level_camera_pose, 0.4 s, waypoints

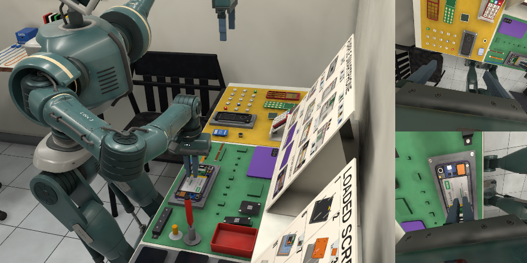R -63 714 973, 0 100 -2, -98 0 21, 9. L 70 439 1368, 0 100 0, -29 0 -96, 110. Base. Camera 759, -3 51 86, 100 7 0
R484678493500600498402500521009 L517610592500600500471500404110 B500500500

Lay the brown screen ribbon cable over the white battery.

R491678507500600499404499473009 L518610592 B499500500
